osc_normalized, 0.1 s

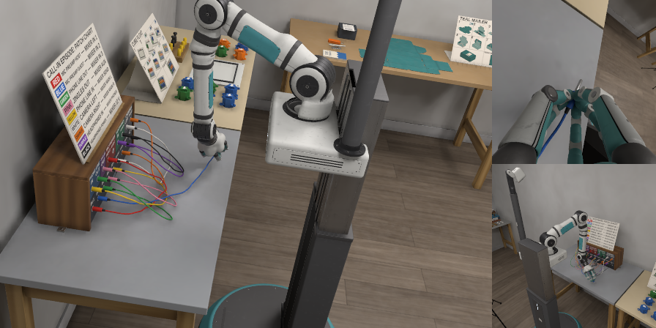R 337 -257 63, -16 -67 -73, -88 43 -21, 10, tips 0 -13 145, 10 -4 145, 6 9 145, -6 15 147, -13 -9 147. Camera 221 1493 1169, 0 -84 -55, -99 -8 13

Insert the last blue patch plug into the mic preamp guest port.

[0.028, 0.024, 0.037, 0.000, 0.000, 0.055, 1.00, 0.000, 0.000, 0.000, 0.000, 0.000, 0.000, 0.000, 0.000, 0.000, 0.000, 0.000, 0.000, 0.000, 0.000, 0.000]
